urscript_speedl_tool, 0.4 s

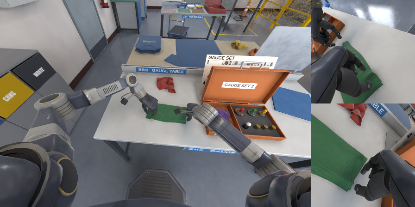R 193 563 338, 1 100 0, 13 0 99, 14, tips 15 26 124, 15 68 125, 6 43 74, -10 40 66, -21 39 59. L -33 561 358, 0 100 0, -90 -1 43, 15, tips 15 -26 125, 15 -67 125, 7 -43 74, -10 -41 65, -22 -39 59. Base. Head 5 52. Camera 607, 0 79 61, 100 0 0

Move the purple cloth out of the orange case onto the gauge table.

speedl(in_tool([-0.013, -0.002, -0.081, 0.00, 0.00, 0.00]), a=5) # right
rq_move(218) # right
set_thumb([0.000, 0.000, 0.000]) # right
set_index([0.000, 0.000, 0.000]) # right
set_middle([0.000, 0.000, 0.000]) # right
set_ring([0.000, 0.000, 0.000]) # right
set_little([0.000, 0.000, 0.000]) # right
speedl(in_tool([0.004, 0.012, -0.078, 0.00, 0.00, 0.00]), a=5) # left
rq_move(216) # left
set_thumb([0.000, 0.000, 0.000]) # left
set_index([0.000, 0.000, 0.000]) # left
set_middle([0.000, 0.000, 0.000]) # left
set_ring([0.000, 0.003, 0.002]) # left
set_little([0.000, 0.000, 0.000]) # left
set_base([0.000, 0.000, 0.000])
set_head([0.00, 0.00])
